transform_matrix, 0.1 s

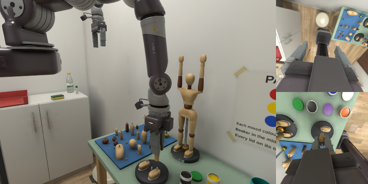R 349 -441 111, -1 1 -100, -95 -30 0, 21. L 400 103 490, 0 0 -100, 0 -100 0, 94. Base. Camera 24 -757 400, 60 77 -21, 79 -61 0
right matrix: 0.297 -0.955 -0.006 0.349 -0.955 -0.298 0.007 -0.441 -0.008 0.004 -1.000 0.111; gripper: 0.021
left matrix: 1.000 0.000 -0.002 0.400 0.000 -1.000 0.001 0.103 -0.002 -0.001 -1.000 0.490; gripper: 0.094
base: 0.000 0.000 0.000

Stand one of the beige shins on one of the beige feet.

right matrix: 0.299 -0.954 -0.011 0.344 -0.954 -0.299 0.001 -0.447 -0.005 0.010 -1.000 0.098; gripper: 0.000
left matrix: 1.000 0.000 -0.003 0.401 0.000 -1.000 0.000 0.103 -0.003 0.000 -1.000 0.490
